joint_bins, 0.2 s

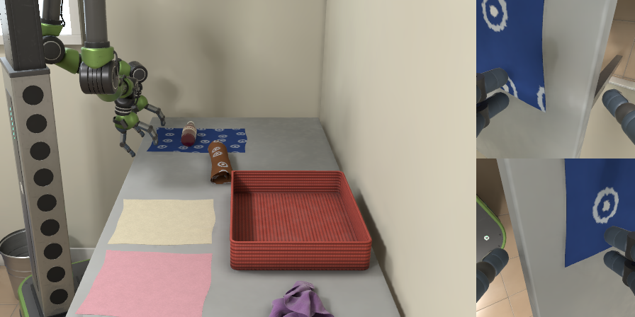R joints -61 -13 90 10 -78 85, 261 -3 811, 44 -23 -87, 77 -39 50, 82, tips 0 -50 145, 12 49 147, -12 49 147. L joints 0 -18 94 -4 -85 -26, 365 199 809, 44 -23 -87, -78 38 -50, 81, tips 0 50 146, 12 -48 146, -12 -48 147. Torso joints 786. Base. Camera -360 -2001 1587, 42 83 -37, 89 -45 0

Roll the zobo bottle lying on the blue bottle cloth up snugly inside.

128 130 121 128 133 127 167 128 128 128 128 128 128 128 128 128 127 130 121 128 133 129 164 128 128 128 128 128 128 128 128 128 128 128 128 128
